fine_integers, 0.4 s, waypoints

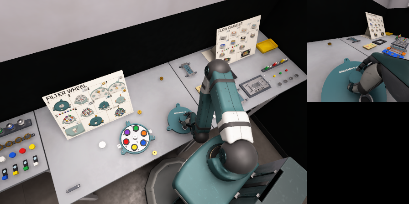R 342 -180 888, 55 14 -82, 25 -97 0, 27, tips 16 18 124, 16 75 126, 6 45 62. Base. Camera 178 338 1943, 31 -37 -88, -66 -75 9
34173,-18024,88806,-29070,-3626,-9074,2717,1582,1786,12437,1552,7475,12554,646,4530,6227,0,0,0

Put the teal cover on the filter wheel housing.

34367,-18003,88781,-29310,-6800,-5660,3261,1570,1417,12439,1521,7919,12559,647,4400,7214,7,0,-4
